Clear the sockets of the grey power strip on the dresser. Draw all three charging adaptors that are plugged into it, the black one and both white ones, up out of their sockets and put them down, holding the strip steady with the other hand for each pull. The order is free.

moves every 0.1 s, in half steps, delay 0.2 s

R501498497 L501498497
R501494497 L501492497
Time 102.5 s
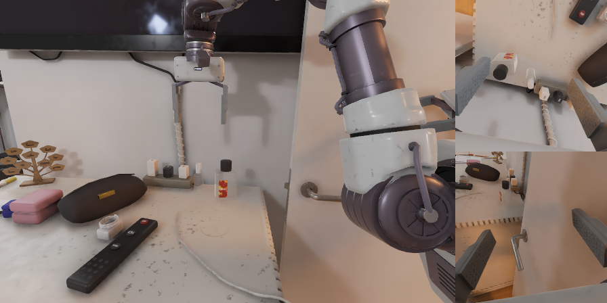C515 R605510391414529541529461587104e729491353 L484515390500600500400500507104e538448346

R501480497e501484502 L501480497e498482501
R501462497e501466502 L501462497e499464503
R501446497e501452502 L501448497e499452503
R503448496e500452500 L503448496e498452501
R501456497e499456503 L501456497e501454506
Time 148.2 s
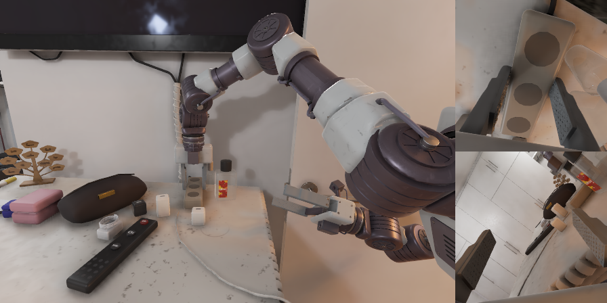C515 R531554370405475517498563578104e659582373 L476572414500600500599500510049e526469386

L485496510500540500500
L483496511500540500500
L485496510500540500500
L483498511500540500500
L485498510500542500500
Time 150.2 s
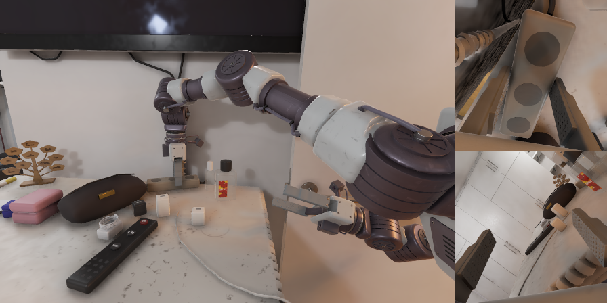C515 R531554370405475517498563578104e659583373 L459573427500600499526499403049e509488387

L491496500500534500500
L493496499502528499500
L499496498502518499500
L500496496500510500500
hold
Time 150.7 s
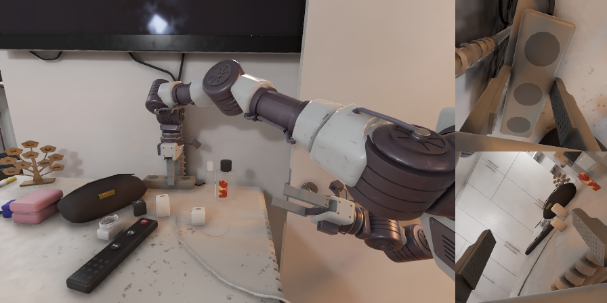C515 R531554370405475517498563578104e659583373 L456573428500600500498500400049e502493384

L503498494501502502513
hold
L506498494500502500500
hold
hold
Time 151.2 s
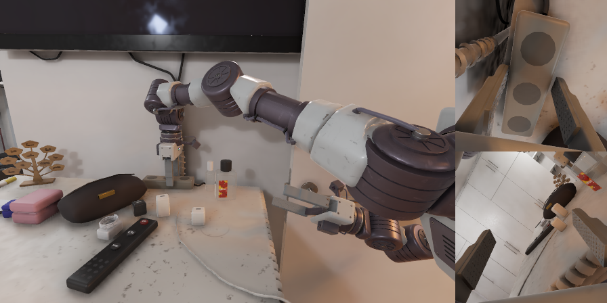C515 R531554370405475517498563578104e659583373 L455573428500600500495500400060e501494384

hold
hold
hold
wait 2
L505498493
hold
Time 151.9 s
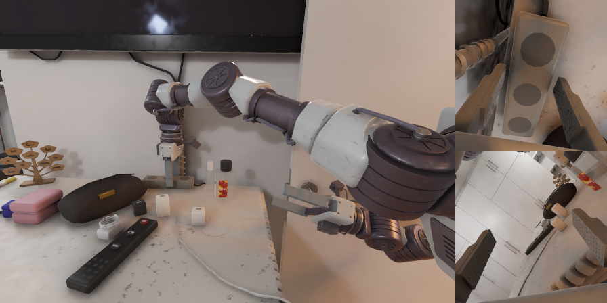C515 R531554370405475517498563578104e659583373 L455573429500600500494500400062e501494383

L506498494
hold
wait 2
L506484494
L508468494500498500496
L521454493503492496500
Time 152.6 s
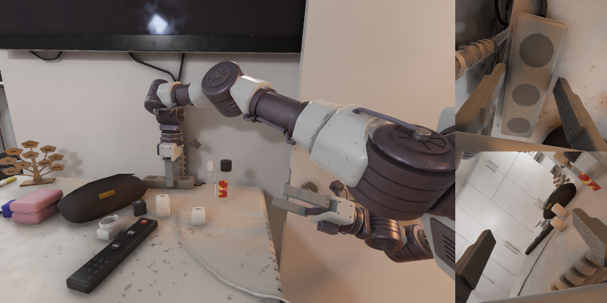C515 R531554370405475517498563578104e659583373 L456573428500600500494500400062e501494384

L535450490504482491492
L552452490506472486500
L561454490508466482493
L565458494509462479500
L562460494507462480494
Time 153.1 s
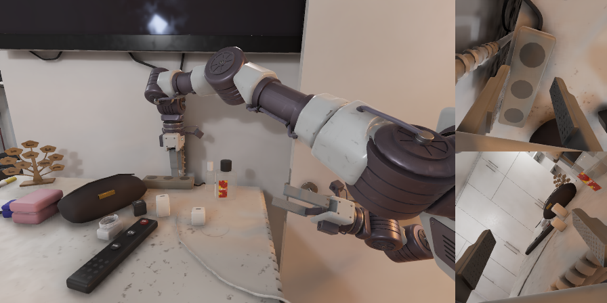C515 R531554370405475517498563578104e659583373 L461564427505600503505502400052e504486382

L559464496507462480500e516450480
L556464495507462480500
L554464496507460480500
L551464493506460481500
L548464492506460481500
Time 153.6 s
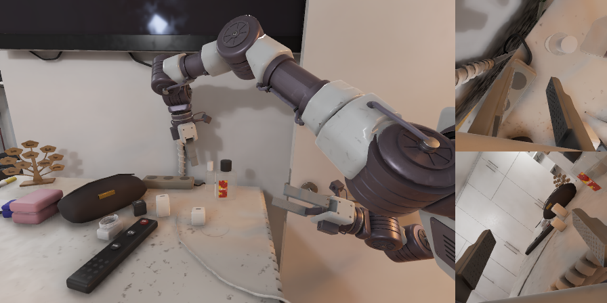C515 R531554370405475517498563578104e659582373 L475554427519597514537506407042e510472378

L545466492507462480500
L539472493507466480500
L532482492505470484500
L521500493501480490500
L516514496
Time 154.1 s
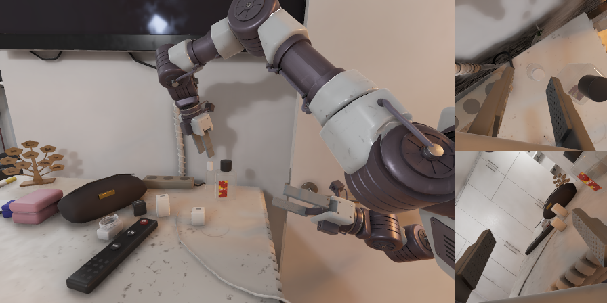C515 R531554370405475517498563578104e659582373 L486547426528592527566502424042e515461372

L510516497
hold
hold
hold
hold
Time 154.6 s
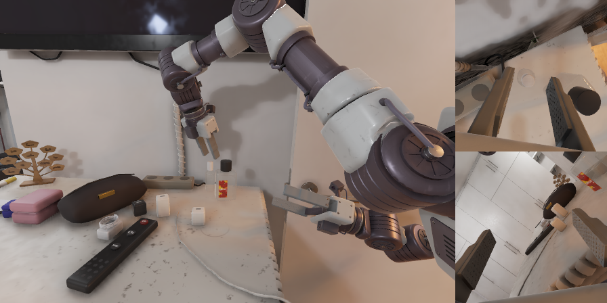C515 R531554371405475517498563578104e659582373 L489548426529591530572500431042e517460372

hold
L502498499
hold
L502498499
hold
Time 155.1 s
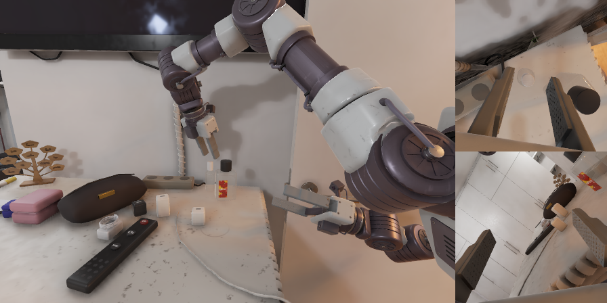C515 R531554370405475517498563578104e659582373 L489548426529591530572500431042e517460372

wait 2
L504512498502500499497
L504528500502500499494
L507540501
L507540501500500500497
L504534500
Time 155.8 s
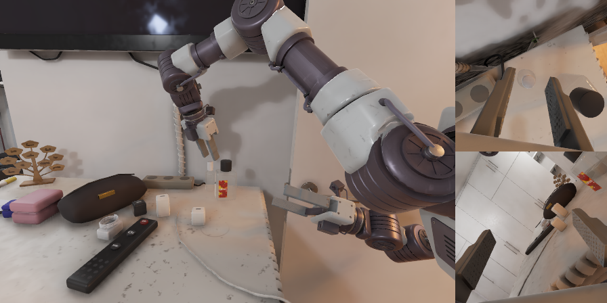C515 R531554370405475517498563578104e659582373 L489551426530590531572500431036e517461373

L504528498
L503516496501500502500
hold
hold
L504496498500500500481
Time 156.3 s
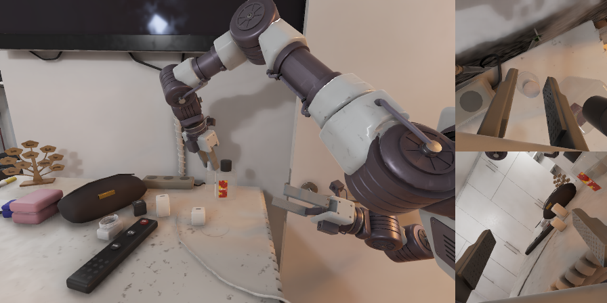C515 R531554370405475517498563578104e659582373 L490559426530590530572499431033e517465377

hold
hold
L501498497
hold
hold
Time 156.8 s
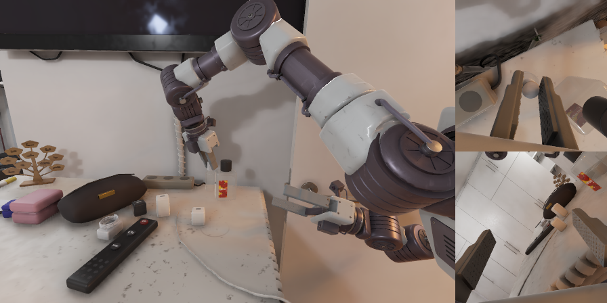C515 R531554370405475517498563578104e659582373 L490559426530590530572500431017e517465377

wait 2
L495492491
L490488485
L480488479
L475494475
L473496471
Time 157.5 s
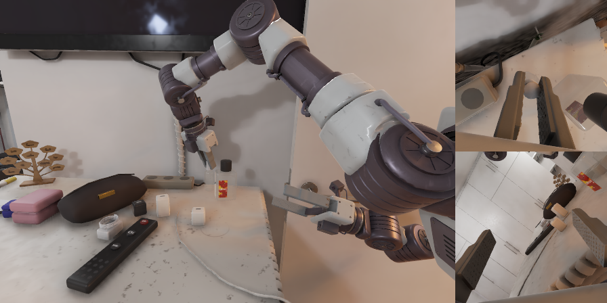C515 R531554370405475517498563578104e659582373 L488558426530590531572500431017e516465377

L474498473
L482502480
L488508486500500500516
hold
L501502497
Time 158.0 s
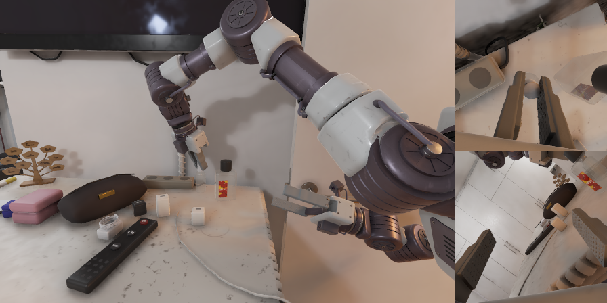C515 R531554370405475517498563578104e659582373 L482558420530590531572500431017e511465374

hold
hold
L503498496
hold
hold
L503482496500500500503
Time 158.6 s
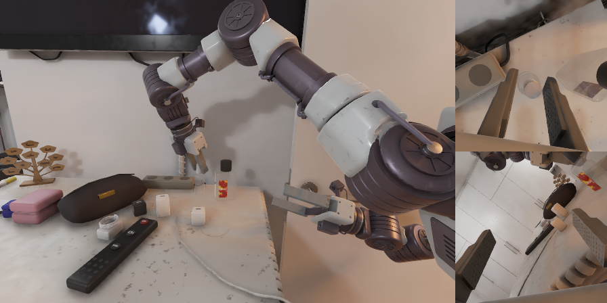C515 R531554370405475517498563578104e659582373 L481559420530590530572500431033e510466374

L503466496500500500506e498484483
L502448495e500476475
L501442490501498502513e502474474
L496440475499490503500
L490440456496480502524
